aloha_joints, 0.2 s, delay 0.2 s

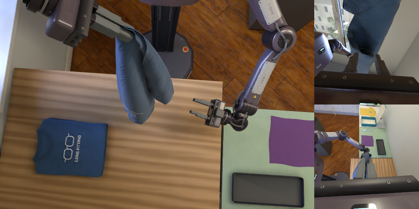R joints 160 34 -116 71 -51 79 -99, 462 -83 1680, 12 76 -63, 98 -1 17, 3. L joints 51 42 -82 59 4 93 62, 507 132 1126, -23 -93 27, 97 -24 0, 40. Torso joints 907. Base. Camera 644 -22 2074, -14 0 -99, -5 100 1
[0.882, 0.729, -1.436, 1.028, 0.067, 1.628, 1.090, 0.36, 2.791, 0.592, -2.032, 1.233, -0.890, 1.373, -1.730, 0.02, 0.907, 0.000, 0.000, 0.000]

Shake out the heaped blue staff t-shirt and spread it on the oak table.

[0.834, 0.513, -1.292, 0.881, -0.013, 1.764, 1.127, 0.36, 2.791, 0.593, -2.032, 1.234, -0.890, 1.374, -1.730, 0.00, 0.907, 0.000, 0.000, 0.000]
